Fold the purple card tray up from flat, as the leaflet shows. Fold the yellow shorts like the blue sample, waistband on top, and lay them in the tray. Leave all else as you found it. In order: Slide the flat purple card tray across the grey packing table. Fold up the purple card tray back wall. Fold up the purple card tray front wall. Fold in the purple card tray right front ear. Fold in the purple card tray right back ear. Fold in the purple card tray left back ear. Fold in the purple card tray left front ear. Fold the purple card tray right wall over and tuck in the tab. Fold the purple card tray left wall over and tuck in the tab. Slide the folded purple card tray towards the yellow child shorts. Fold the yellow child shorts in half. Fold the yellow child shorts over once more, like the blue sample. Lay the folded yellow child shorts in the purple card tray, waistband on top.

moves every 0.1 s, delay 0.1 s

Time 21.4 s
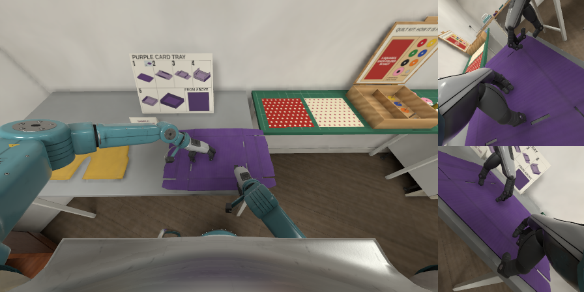C555 R519647307498599511486489598027t516518606i516576608m506544574e571612223 L480647334500600500401500483061t515491624i521415626m504415625e406564295 E500555

R500498501
hold
hold
hold
R499501507499500500500 L498499499
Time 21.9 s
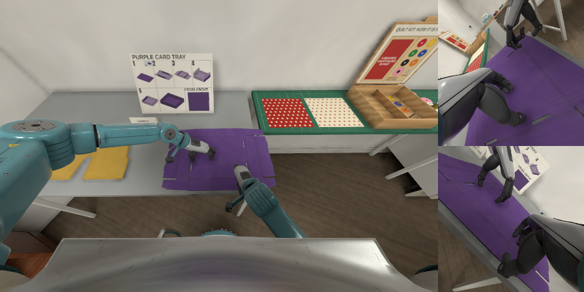C555 R519646307498599511486489598027t516518606i516576608m506544574e571612223 L480647334500600500401500483061t515491624i521415626m504415625e406564295 E500555

R499501515e504501521 L496494499
R499499524499499499500e508500533 L491489501t500501500
R500500530498498499500e504500536 L485488501500501500500
R500500534e497500535 L478492502500502500500
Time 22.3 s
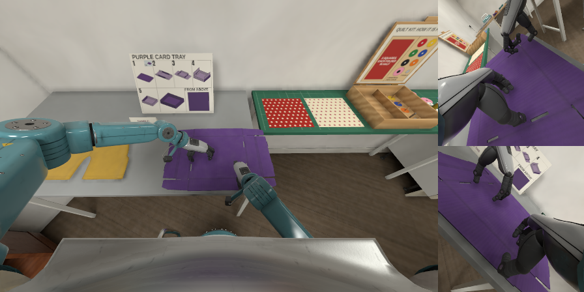C555 R519647314499600509485491598027t516518606i516576608m506544574e572612234 L478644334500600500401500483062t515491624i521415626m504414625e402562294 E500555

R499500536498499500500e495498535 L472498503500503500500
R499500537498498500500e501494540 L470501504500503500500i500499500
R499499538498498500500e502491541 L470501504500503500500
R500500538498498500500e498490537 L470501503500503500500
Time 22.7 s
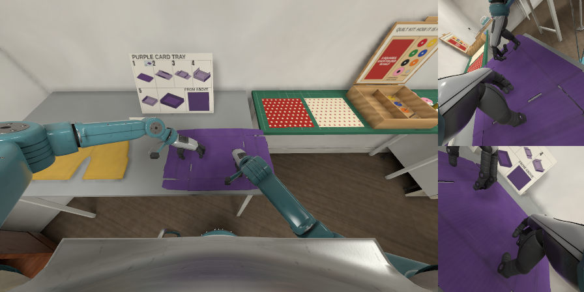C555 R519647327499600506483494598027t516518606i516576608m506544574e572611246 L468643335500600500401500487062t515492624i521415626m504414625e398562291 E500555

R499500537498498500500e498488537 L469500503500503500500
R499500537498498500500e500485538 L469500503500503500500
R500500538498498500500e496485536 L469501504
R500500538498498500500e491485532 L470501504500502500500
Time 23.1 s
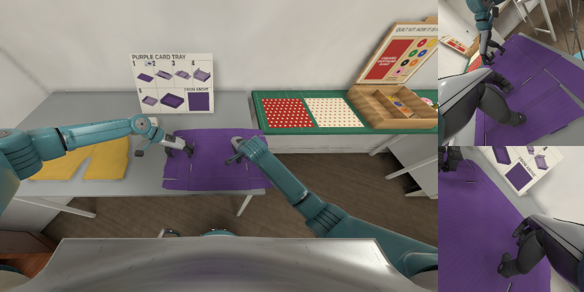C555 R519647343500600503480497598027t516518606i516576608m506544574e571606263 L455643336500600500400500491063t515492624i521414626m504414625e392562286 E500555

R500499537498498500500 L469501503500503500500
R499499537498498500500 L469501503500503501500
R499500537 L470500504500503501500
R499500537499498500500 L470500504500503500500
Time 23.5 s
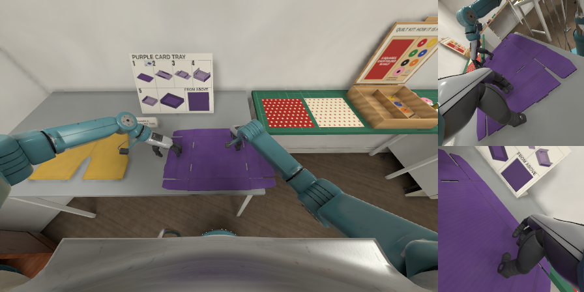C555 R518647361500600499477501597027t516518606i516576608m506544574e564597280 L440643338500600500400500495063t515492624i521414626m504414625e389563283 E500555

R499501537498498499500 L470501504500503500500e498498499
R499503533498499499500 L473503503
R500506527499499500500 L479505503500502500500
R500510516 L488510501
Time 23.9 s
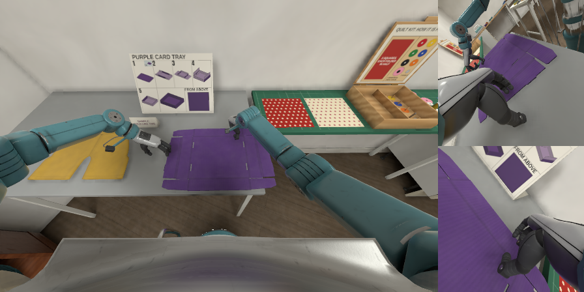C555 R518647374501600496475504597027t516518606i516576608m506544574e557587289 L429643339500600501400500499063t515492624i521414626m504414625e388562282 E500555

R500513507e489486510 L497512500
R501510501e496493505 L500508500
Re500498502
R501501500
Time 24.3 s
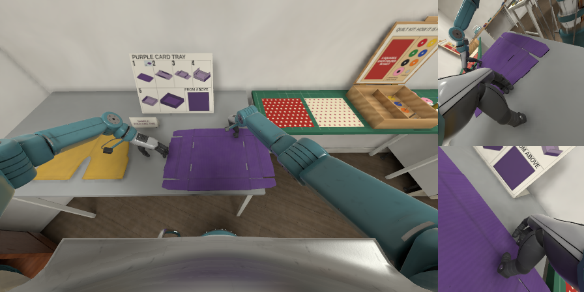C555 R518651379501600496474504597027t516518606i516576608m506544574e552581294 L426647339500600500400500500063t515492624i521414626m504414625e390565283 E500555

hold
hold
hold
hold
R502501497 L503500498
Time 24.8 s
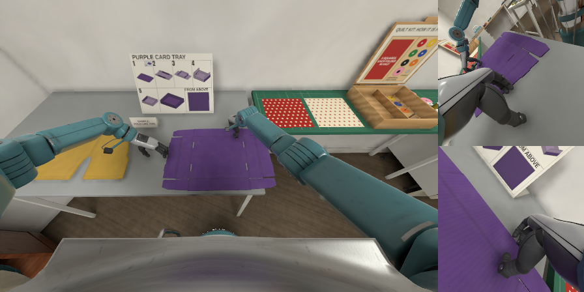C555 R518652379501600496474504597027t516518606i516576608m506544574e552580294 L426648339500600500400500500063t515492624i521414626m504414625e390565283 E500555

R504501495t500501500 L506501495
R508501491 L508501492
R510501489 L510500490
R511501487 L512500488
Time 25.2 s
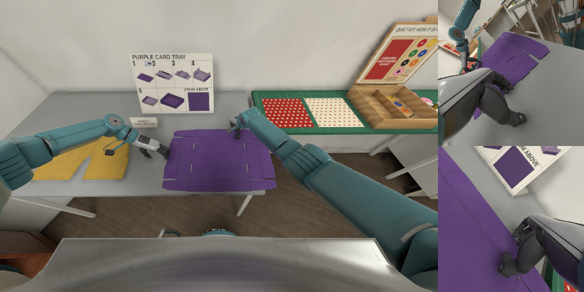C555 R521652376501600496474504597026t516519606i516576608m506544574e558586291 L429648337500600501400500500062t515492624i521415626m504414625e388565281 E500555

R512501486t500499500 L512500487
R513501486 L513500486i501499500
R512501486 L513500486
R512501486 L513501487
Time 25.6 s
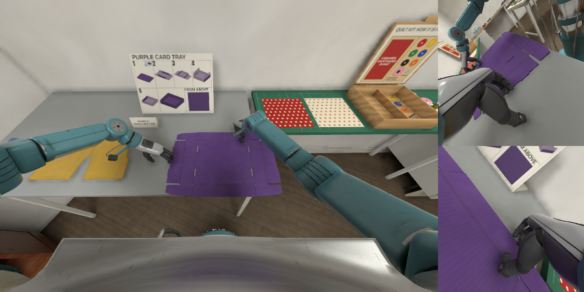C555 R526652371501600496474504597027t516518606i516576608m506544574e564590287 L434648331500600501400500500062t515492624i521415626m504414625e386564279 E500555

R512501486i500499500 L513501487
R513501486 L513501487
R512501486 L513501486i500498499
R512501486 L513501486e498496500
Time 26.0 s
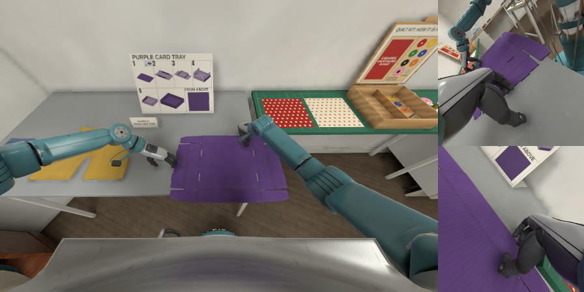C555 R531652365501600496474504597027t516518606i516576608m506544574e572594281 L439648326500600501400500500062t515492624i521415626m504414625e384563277 E500555

R512501487 L512500487i500497499
R512501487 L512500487i500497500
R512501486i500499500 L513501487m500499500
R512501487 L512501488
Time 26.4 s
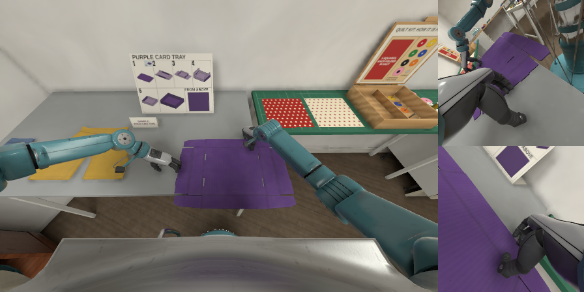C555 R536652359501600496474504597027t516518606i516576608m506544574e578597276 L445648320500600501400500500062t515492624i521414625m504414625e383562276 E500555

R511501488 L511500489i499497501
R508501491 L509500491
R506501493 L507501494
L504501497i500497500
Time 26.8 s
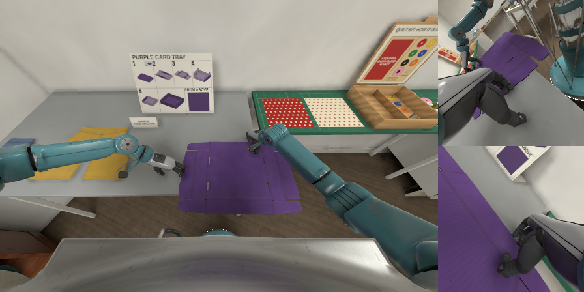C555 R540652355501600496474504597027t516518606i516576608m506544574e584598272 L449647316500600501400500500062t515492624i521415626m504414625e382562276 E500555

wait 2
Rt500500501 L500501500i500496500
R500501500 L500500500
R501499501498501499500 L499494500i501495499
R502498503497503499500 L500488500
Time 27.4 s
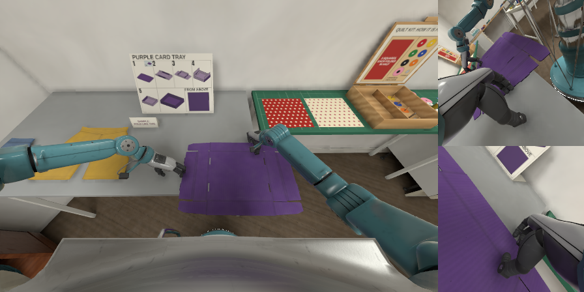C555 R541652354501600496474505597027t516518607i516576608m506544574e584598271 L449647315500600500400500500063t515492624i521414626m504414625e382561276 E500555

R504495505496504499500i500499500 L508488501i500499500
R506494505494505499500t500500499 L519492501499499501500i500502500
R509495504491506499500i500501500 L530496502i500503500
R511496503490507499500i500501500 L536498502500498500500e517500520
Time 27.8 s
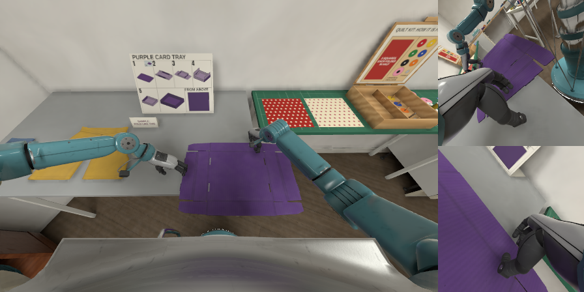C555 R542650355502599489480511597026t516518607i516575608m506544574e583596274 L453643315500600500400500500064t515492624i521412625m504414625e383560277 E500555

R513497501490507498500 L538500502e519501521
R513498501490507498500 L538500502e521502520
R513497501489507499500 L538500501500498500500
R512498501490507499500 L538500501
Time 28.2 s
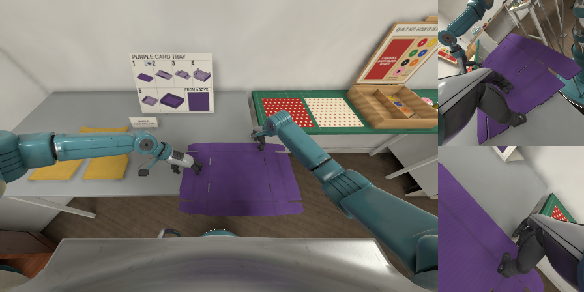C555 R548648355502596472491528596027t516518606i516576608m506544574e581592281 L471643316500600500400500497063t515492624i521414625m504414625e393561288 E500555

R508504500492505499500 L538501501500498500500
R504509500494504499500 L537500502
R501511499495503499500 L537500502501498499500
R499510498497502500500 L538500501e529504514
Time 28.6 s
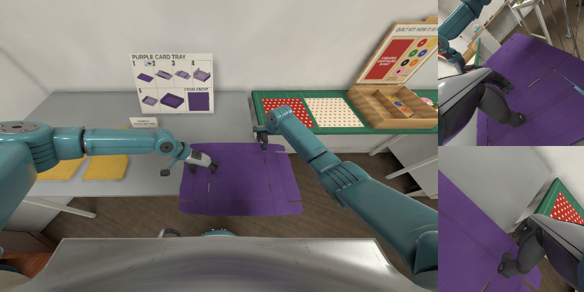C555 R551650355500592461499539592027t516518606i516576608m506544574e578590284 L487643317499600500400499495063t515492624i521414625m504414625e405564294 E500555

R499507494498501500500 L538500501500499500500
R500503491 L537500502500499500500
R501501491 L533502501500498500500
R501501493 L527506501
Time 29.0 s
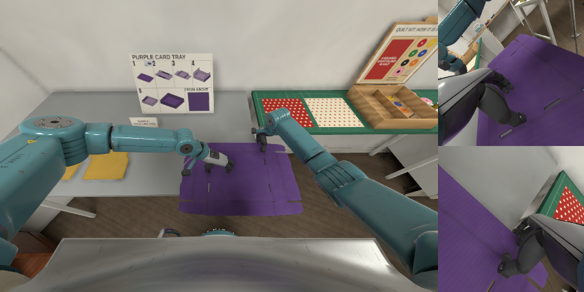C555 R551653353500591459500541591027t516518606i516576608m506544574e578591283 L501643317500600500400500493063t515492624i521414625m504414625e414565299 E500555

R500501496 L515511501
L505513501
L500510500
hold
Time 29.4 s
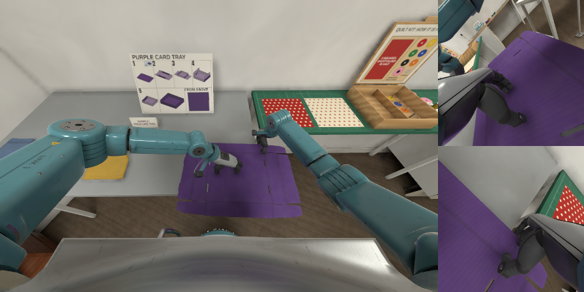C555 R551653351500591459500541591027t516518606i516576608m506544574e579592281 L508647318499600500400499492063t515492624i521414625m504414625e422569299 E500555

hold
R500501495 L499503500500500500500m500499501
R500500491 Lt501500500i500500501
R500499492501500500500
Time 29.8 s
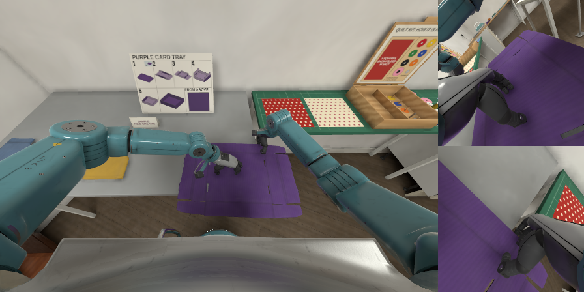C555 R551653350500591459500541591027t516518606i516576608m506544575e579592281 L508647318500600500400500492063t515492624i521414625m504415625e422569299 E500555

R500499495m500499499
R500497498502500500500 Lm500498501
R500495499504500500500 Li499500500
R500493500506500500500i500498499
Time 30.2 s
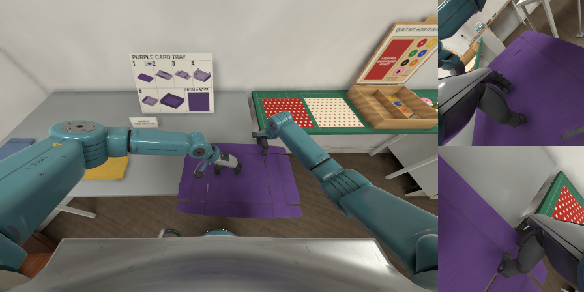C555 R551652348500592462500538592027t516518606i516577608m506543574e582594278 L509647318501600500400501492063t515493624i522414626m504415625e422569299 E500555

R500492499507500500500i500497499 Li499500499
R500490499507500500500 Lm499497500
R500490497508500501500
R500489496508500501500i501496499 Lm499496501
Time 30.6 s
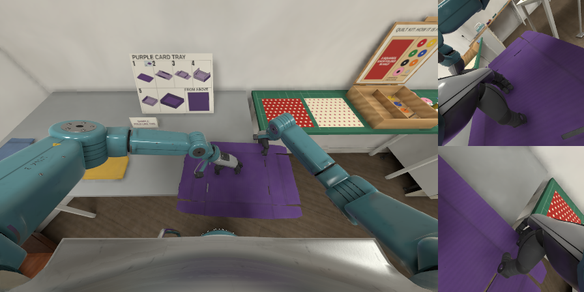C555 R551649348500595470500530595027t516518606i516578608m506543574e585595275 L509647318501600500400501492063t515493624i521414625m505415625e422569299 E500555

R499490495508500500500m500500501
R499490494507500500500i501495498 Lt501498500m499496502
R498490493506500500500i501494497
R498491491504499500500i501493497
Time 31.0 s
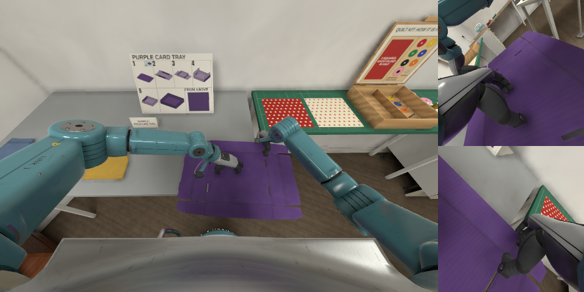C555 R551646346500598480501520598028t516518606i516579609m506543574e589597270 L509646318501600500400501492064t515493624i521414625m505415624e421569299 E500555

R498491490503499500500i501492497e510500493 Lm498495503
R497493490i501492497 Lt500498501
R497494489502499500500i501491496
R497494489 L497506501m498495502
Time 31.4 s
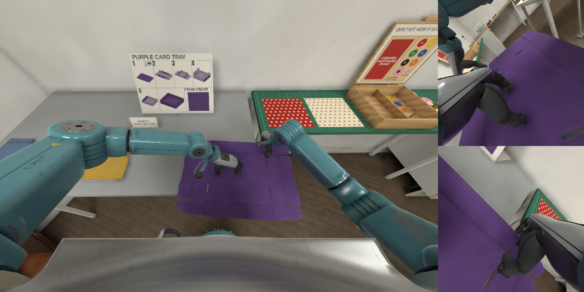C555 R551642342500599484501516599028t516518606i516578608m506543575e593597265 L509646317501600500400501492063t516492625i521414625m505415626e421569299 E500555

R497496489501500500500i501492497
R499498490501500500500
R500500491501500500500i500502501 Lm498499500
R500501492501500500500i499505502
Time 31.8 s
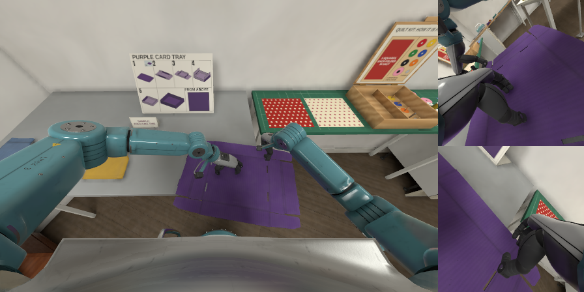C555 R550640338500599486500514599024t516518606i517570605m506543575e595598262 L509647318501600500400501492063t515491625i521414625m504412626e422569299 E500555

R500501494501500500500i499505502 Lt500500499
R500501495 Lm499500500
R500501496 Lt500501499
Lm500501500
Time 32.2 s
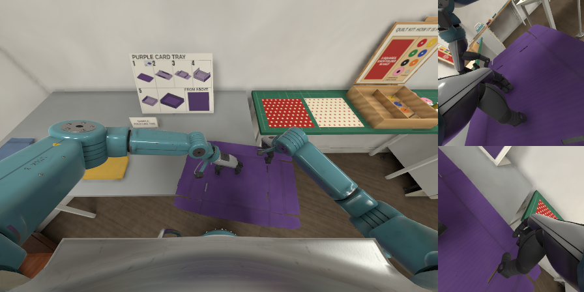C555 R550641336500599488500512599026t516518606i516575607m506543575e595598260 L509647318501600500400501492063t515491624i521414625m503412626e422569299 E500555

hold
R500501501 Lm500502500
R500500502
R500500502 Lm500503500
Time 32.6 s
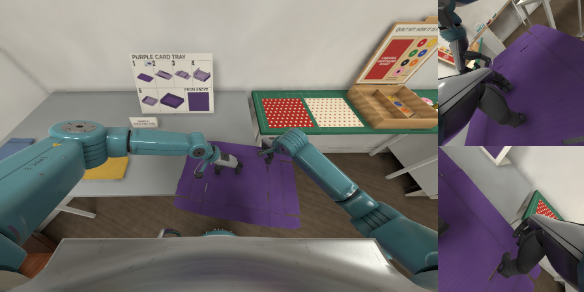C555 R550641335500599487500513599026t516518606i516575607m506543575e596599260 L509647318501600500400501492064t515492624i521414625m503412625e422569299 E500555

Lt499500500
L500500500500500500500
Lm500504500
hold
hold
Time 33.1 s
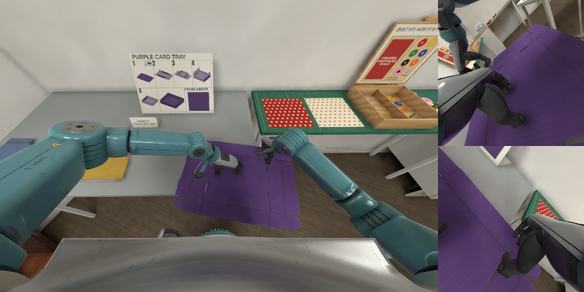C555 R550641335500599487500513599026t516518606i516575607m506543575e595598260 L509647317501600500400501492062t515492624i521414625m504415625e422569299 E500555

Lm501500500
Lt500500501
R498499503498495500500
R495498508496489499500 L500501500m500499500
R493497511495487499500 L500503500
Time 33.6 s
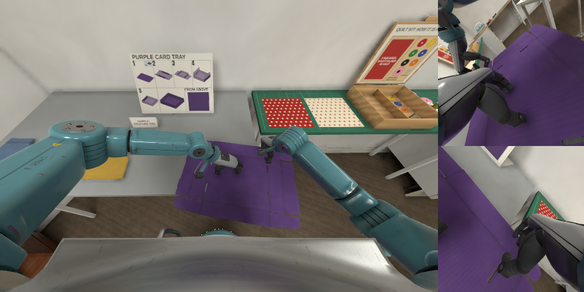C555 R550640336501599486496514599026t516518606i516575607m506543575e595598261 L509647318501600500400501492062t515492625i521414625m504415625e422569299 E500555

R492497511495486499500 L500504500
R493497511495486500500 L499505500m500499500
R493498511495486500500 L499506500
R490499512495486499500 L499507500t500500499
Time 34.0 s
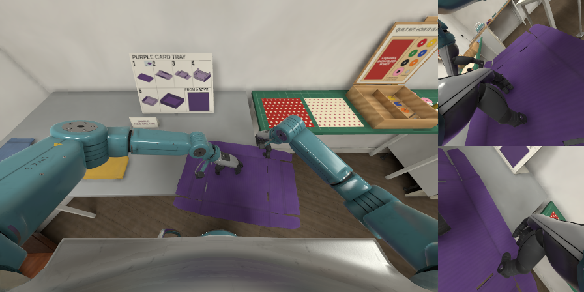C555 R547639341506598479476522595026t516518606i516575607m506543575e593595269 L509647318500600500400500492063t515493625i521414625m504414625e422569299 E500555

R487501512495487498500
R485502512495489498500
R485502512496489498500 Lt500498500
R485502512496488498500 Li501500501
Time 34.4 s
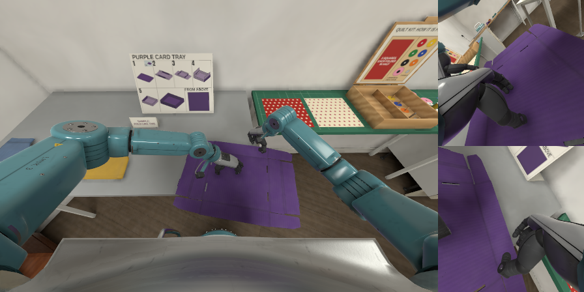C555 R542640345513596473460530587026t516518606i516575607m506543575e588592277 L509647318501600500400501492064t515494624i521414625m504415625e422569299 E500555

R485502512496489498500 Lm499498501
R490505508497493499500
R496509503499497500500 L498507499t499497501
R500511500
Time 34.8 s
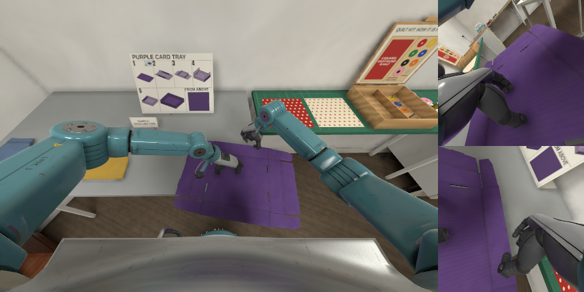C555 R537641349518594471450535579026t516518606i516575607m506543575e581589285 L509647318501600500400501492064t516493624i521414626m504414625e422569299 E500555

R500512500
R500512500 Lm500499501
R500511500
R500507497
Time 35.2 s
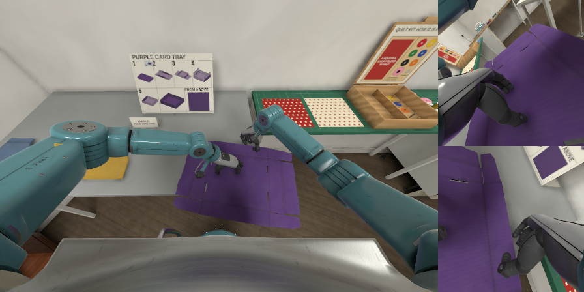C555 R537646349518594471449534579026t516518606i516575607m506543575e579590284 L509647318501600500400501492064t516493625i521414626m504414625e422569299 E500555

R499503494 Lt499497500
R499501492 Li500500499
R499500492
R499498494501500500500 Lt499496500
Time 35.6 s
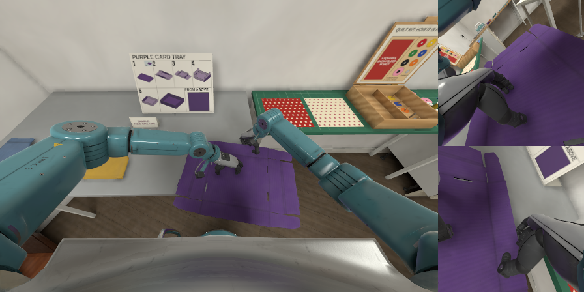C555 R536647346518594471449534579026t516518606i516576607m506543575e581591282 L509647318501600500400501492064t516493624i522414625m504414625e422569299 E500555

R499496495502500501500
R499494496503500502500
R500494496503500503500i500499500 Lt498496500
R499494495504500503500
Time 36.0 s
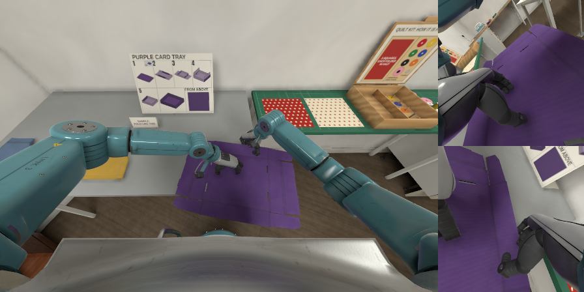C555 R536645344516595475449530580027t516518606i516577608m506543575e584593279 L509647318501600500400501492064t516493624i522414625m504414625e422569299 E500555

R499494494504500503500 Lm500499500
R499495493504500503500i500497499
R499495492505500503500i501496499
R498495492504499503500 Lt498495500
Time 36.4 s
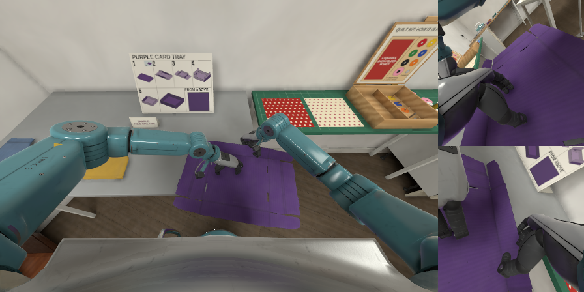C555 R536643341512597481448523582028t516518606i516579608m506543575e587594274 L509647318501600500400501492064t515493624i522414625m504414625e422569299 E500555

R498496491503499503500i501495498
R498497494i501494498
hold
R497499499i501493498 Lm500500501
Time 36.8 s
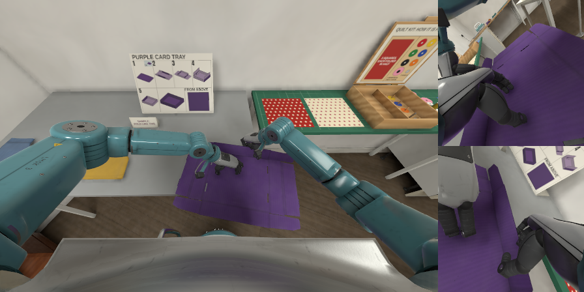C555 R536642339510598484447519583028t516518606i516578608m506543575e589595272 L509647318500600500400500492064t515493624i522414625m504413625e422569299 E500555

hold
R498499499i501493497
Lm499500501
R498499499501499500500i501494497
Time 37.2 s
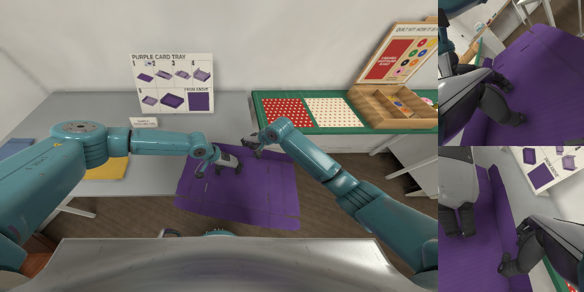C555 R535642339510598483448519583027t516518606i516576608m506543575e589595272 L509647318501600500400501492064t516493624i522414625m505413625e422569299 E500555

Lm499501501
R498499498
R498498494501500501500
R498497490 Lt497495500
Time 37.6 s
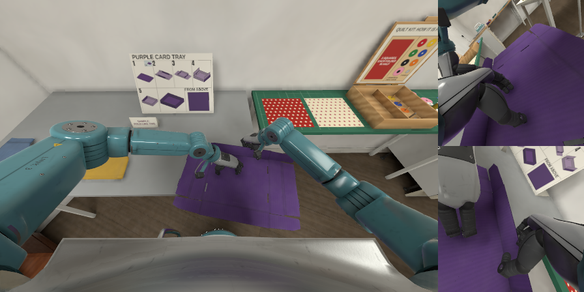C555 R535642339510598484448519583026t516518606i516575607m506543575e590595271 L509647318501600500400501492064t515493624i522414625m505414625e422569299 E500555

R498497489501500501500
R498498490
R497499491501499501500i501495498
R497499491501499501500 Lm498501500
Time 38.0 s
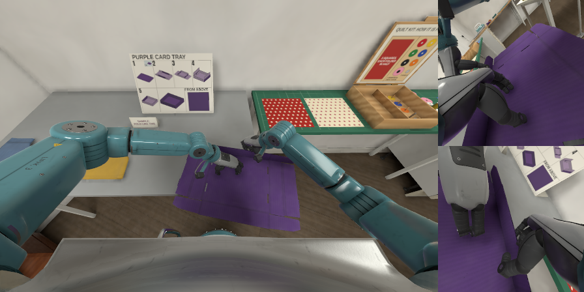C555 R535641334509599486448517584026t516518606i516576607m506543575e592596268 L509647317501600500400501492064t515493624i522414625m505413625e422569299 E500555

R497500491
R497501491501499501500
R497502491
R498503492 Lm500501501
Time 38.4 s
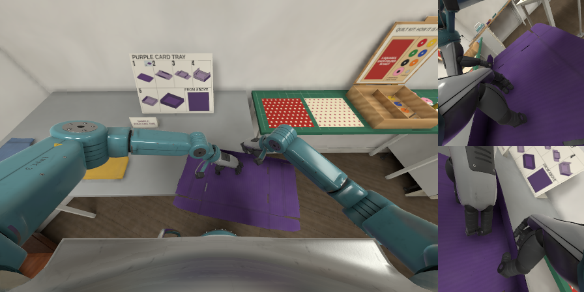C555 R534641332508599487448515584026t516518606i516576607m506543575e593597266 L509647317501600500400501492063t515492624i522414625m503414625e422569299 E500555

R498503493
R499503494i501495499
hold
hold
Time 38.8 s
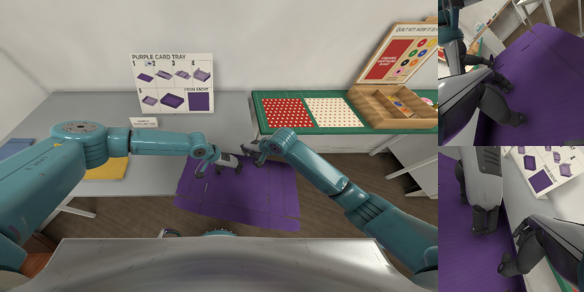C555 R534642330508599488447515584026t516518606i516575607m506543575e593597265 L509647318501600500400501492063t515492624i522414625m504414625e422569299 E500555

R500501501
R500500504
R501500507 Lm500501500
R502500509498500499500i500497500 Lt496495500
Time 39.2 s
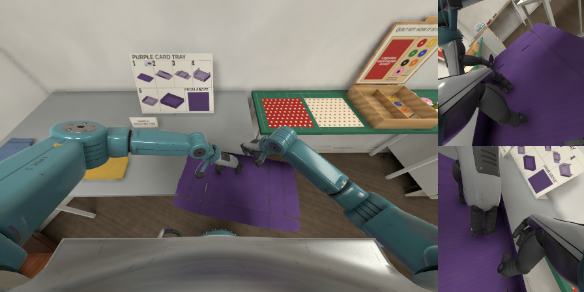C555 R534641331508599487447515584026t516518606i516574607m506543575e593597265 L509647318501600500400501492063t515492624i522414625m504414625e422569299 E500555

R502501510i500498500
R502502510
R502503510499500499500i500500501
R502503510498500499500
